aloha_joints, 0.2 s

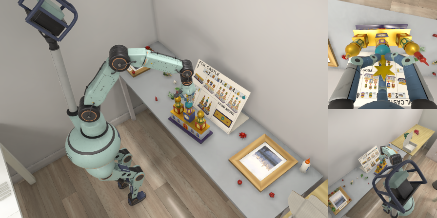R joints 27 26 86 7 60 -98, 485 -234 266, 4 3 -100, 37 93 4, 13, tips 0 -12 146, 13 8 146, -14 8 146. Torso joints 272. Base. Camera -157 -1135 1474, 30 58 -75, 82 -56 -10
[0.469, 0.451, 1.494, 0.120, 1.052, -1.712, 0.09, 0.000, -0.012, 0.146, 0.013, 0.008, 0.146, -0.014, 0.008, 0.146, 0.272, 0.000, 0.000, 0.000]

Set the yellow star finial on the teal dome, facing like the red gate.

[0.469, 0.452, 1.494, 0.120, 1.052, -1.711, 0.14, 0.000, -0.017, 0.146, 0.017, 0.010, 0.146, -0.018, 0.010, 0.146, 0.272, 0.000, 0.000, 0.000]
